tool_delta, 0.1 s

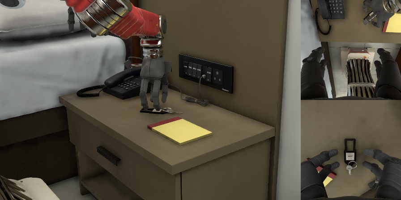R -3 414 1184, 0 100 0, 25 0 97, 60, tips 18 -38 139, 18 38 138, -18 38 138, -18 -38 138. L -189 180 1199, 0 100 0, 56 0 -83, 126, tips 18 74 147, 18 -74 147, -18 -74 147, -18 74 147. Camera 838, -1 32 95, 100 4 0

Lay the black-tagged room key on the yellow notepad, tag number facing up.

R500500505499500502501t500500501i500500500m500500500r500500500 L500500500
